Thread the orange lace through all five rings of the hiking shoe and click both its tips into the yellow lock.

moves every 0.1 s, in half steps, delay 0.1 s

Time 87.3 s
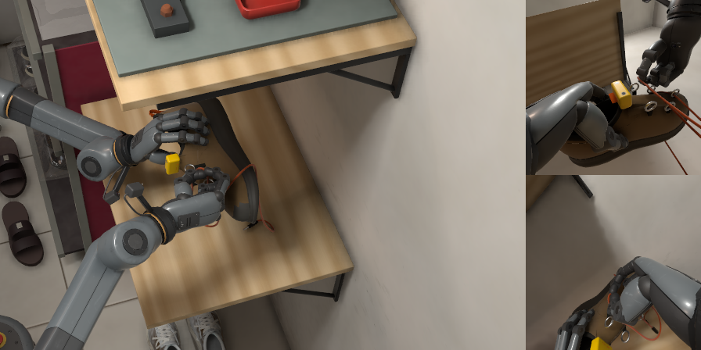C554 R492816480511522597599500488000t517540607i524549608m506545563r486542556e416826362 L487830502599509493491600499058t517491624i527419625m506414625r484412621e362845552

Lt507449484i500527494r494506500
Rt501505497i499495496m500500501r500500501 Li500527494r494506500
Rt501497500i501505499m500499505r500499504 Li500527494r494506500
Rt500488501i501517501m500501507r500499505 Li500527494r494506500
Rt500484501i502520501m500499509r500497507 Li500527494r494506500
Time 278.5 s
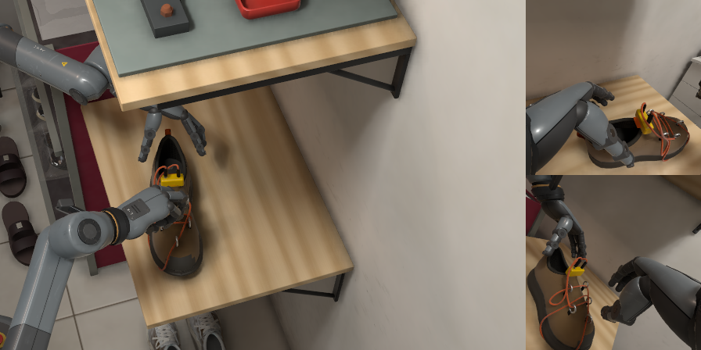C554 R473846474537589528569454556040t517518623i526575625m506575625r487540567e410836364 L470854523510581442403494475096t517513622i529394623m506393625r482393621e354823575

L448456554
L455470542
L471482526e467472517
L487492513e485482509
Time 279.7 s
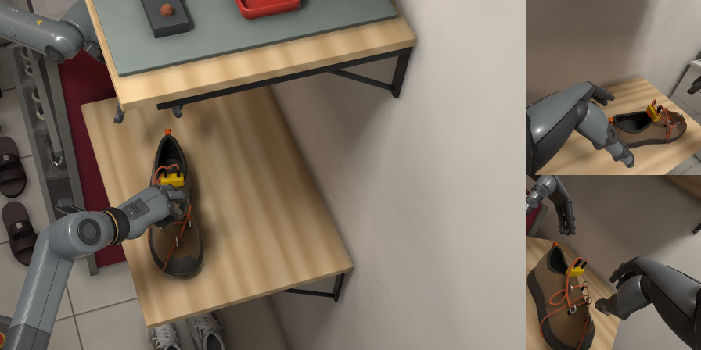C554 R473846474537589528569454556045t553538620i529604622m506594628r487539583e410836364 L459845534510581442403494475096t517513622i529394623m506393625r482393621e343815580

Rt505565455i504534480m500556476r491601518
Rt490544468i502515488m500531483r492586487
Rt486521485i501508492m500511491
Rt492506497i501506494m500507493r499512489
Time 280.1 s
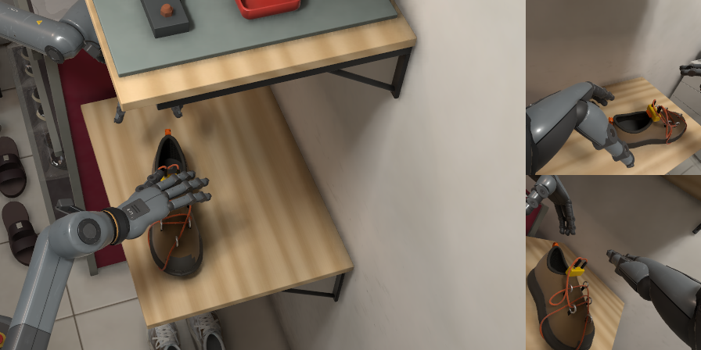C554 R473846474537589528569454556026t563600576i533639601m506647608r478641600e410836364 L459845534510581442403494475096t517513622i529394623m506393625r482393621e343815580

Rt495503498r500503497
R501502513501502498500
R506506528499506497500i500501498
R511512553501510496500
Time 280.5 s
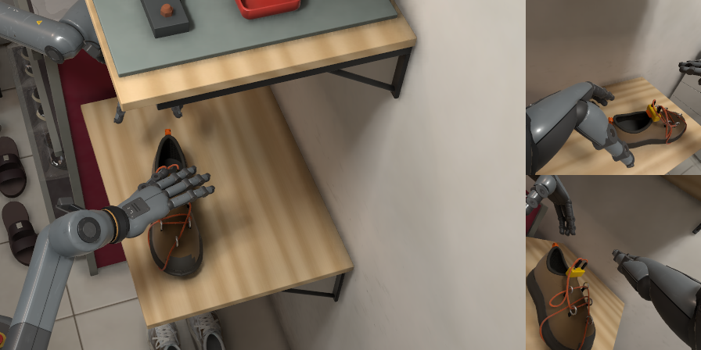C554 R474846477538588528570453554029t558603574i533643596m506653602r478644597e411838368 L459845534510581442403494475096t517513622i529394623m506393625r482393621e343815580

R514518576503516492500
R517522595502520489500i500501498
R519522601502520489500i500501498e522536615
R517524595501516491500i500502497e517522605
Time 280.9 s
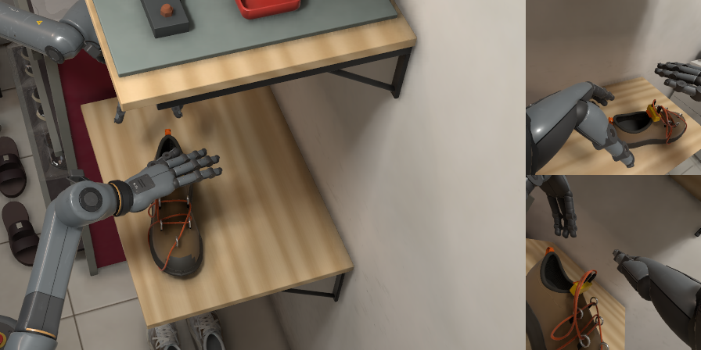C554 R478851496547585523574448543027t558603574i533641599m506653602r478644597e415848390 L459845534510581442403494475096t517513622i529394623m506393625r482393621e343815580

R514528581503512492500e509514588
R507532562502508494500i500503497e501508563
R503532543501504498500
R502524526501502498500
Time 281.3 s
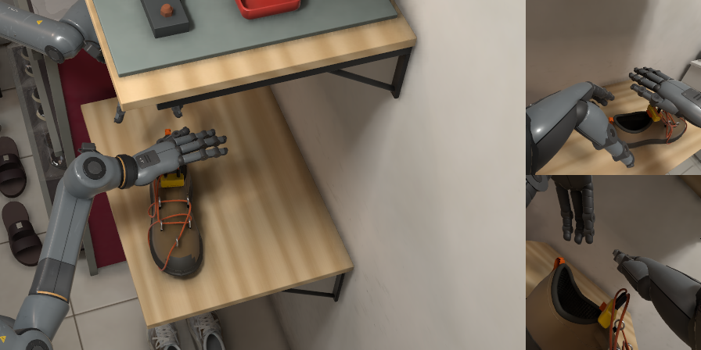C554 R480858510551584520575445538028t558603574i533642597m506653602r478644597e416850405 L459845535510581442403494475096t517513622i529394623m506393625r482393621e343815580

R501516513i500502497
R501508506i500501499
hold
Ri500499501
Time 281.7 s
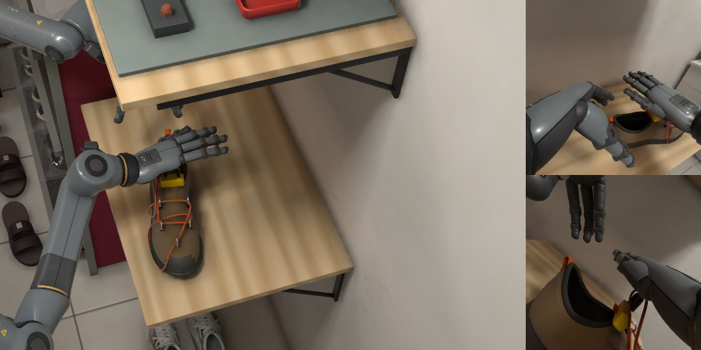C554 R480860512551583520574445538029t558603574i533644595m506653602r478644597e416851407 L459845534510581442403494475096t517513622i529394623m506393625r482393621e343815580

hold
hold
R501502498
R501506498
